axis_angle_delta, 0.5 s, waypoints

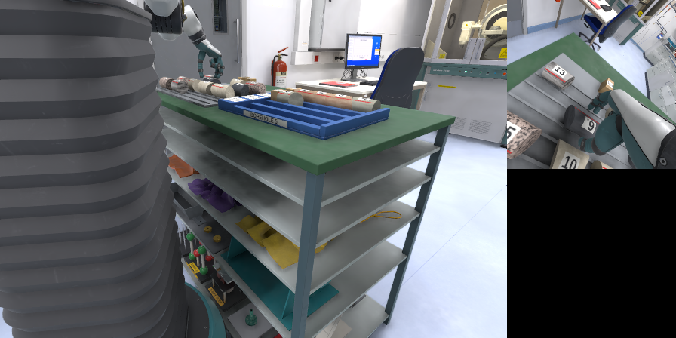R 635 -261 951, -4 8 -100, 50 -86 -9, 57, tips 15 11 125, 24 83 126, 7 83 125, -10 40 66, -22 39 60. Base. Camera -589 -286 1060, 90 -12 -41, -13 -99 1

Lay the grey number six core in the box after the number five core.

position: 0.0 -0.1 -2.9; rotation: 0.10 0.24 -0.97 0.5; gripper: 5.7; thumb: 0.0 0.0 0.0; index: 0.0 0.0 0.0; middle: 0.0 0.0 0.0; ring: 0.0 0.0 0.0; little: 0.0 0.0 0.0
base: 0.0 0.0 0.0
